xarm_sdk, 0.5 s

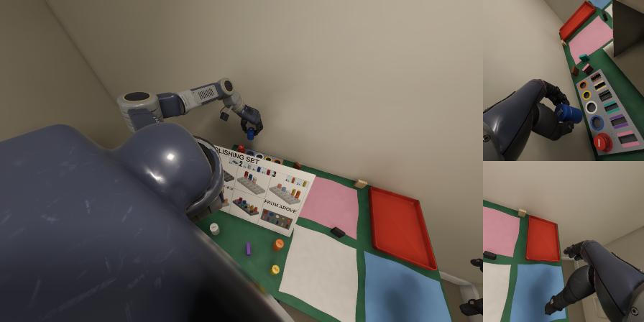R 461 -239 310, 0 0 -100, 100 0 0, 96, tips 15 -12 123, 21 106 124, 4 106 125, -13 107 122, -28 104 102. L 474 489 212, 12 8 -99, -64 77 -2, 27, tips 14 -24 124, 23 -66 125, 6 -66 125, -10 -42 56, -22 -42 51. Base. Head 52 52. Camera 80 60 733, 38 48 -79, 79 -62 0
right.set_servo_cartesian([461.1, -238.7, 310.0, -179.9, 0.0, 90.0])
right.set_gripper_position(850)
right.move_thumb(14.9, -12.0, 123.1)
right.move_index(21.1, 105.6, 124.2)
right.move_middle(3.9, 106.3, 125.3)
right.move_ring(-12.6, 106.7, 121.6)
right.move_little(-28.2, 104.4, 102.2)
left.set_servo_cartesian([473.9, 489.1, 211.7, -179.1, 8.5, -140.2])
left.set_gripper_position(236)
left.move_thumb(14.4, -24.3, 124.5)
left.move_index(23.3, -66.3, 125.5)
left.move_middle(6.0, -65.7, 125.1)
left.move_ring(-9.8, -42.5, 56.1)
left.move_little(-21.9, -41.8, 51.3)
base.move(0.0, 0.0, 0.0)
head.move(51.9, 52.1)

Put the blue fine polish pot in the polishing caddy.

right.set_servo_cartesian([460.7, -238.7, 309.8, -179.9, -0.1, 90.0])
left.set_servo_cartesian([481.7, 494.7, 161.8, -179.1, 8.5, -140.2])
left.set_gripper_position(105)
left.move_thumb(16.1, -42.4, 119.6)
left.move_index(21.6, -54.4, 121.8)
left.move_middle(5.9, -59.2, 122.9)
left.move_ring(-10.0, -42.0, 56.4)
left.move_little(-21.3, -41.5, 51.6)
base.move(0.1, 0.0, 0.0)
